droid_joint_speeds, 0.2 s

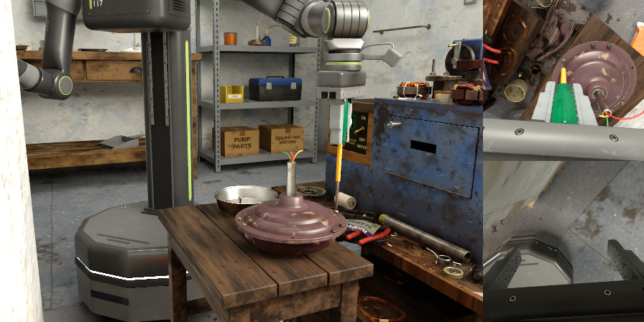R joints 8 3 107 3 -115 3, 424 -235 624, 0 0 -100, 0 -100 0, 110. L joints 12 60 55 59 -84 -133, 402 687 654, -1 0 -100, 96 -26 -1, 20. Torso joints 572. Camera 1218 816 778, -91 -36 -21, -37 93 0

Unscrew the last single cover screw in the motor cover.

[0.00, 0.00, 0.00, 0.00, 0.00, 0.00, 0.00, -0.03, 0.01, 0.04, 0.03, 0.02, 2.24, 1.00, 0.000]
